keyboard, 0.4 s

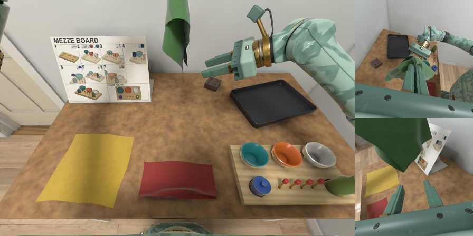R 89 238 371, -82 49 29, 31 -4 95, 42. L -31 28 379, 82 57 0, 0 -1 -100, 2. Base. Head 0 52. Camera 543, 0 78 62, 100 0 0

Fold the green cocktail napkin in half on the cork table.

R> a31 f8 s11 i3 e9 j10 L> z2
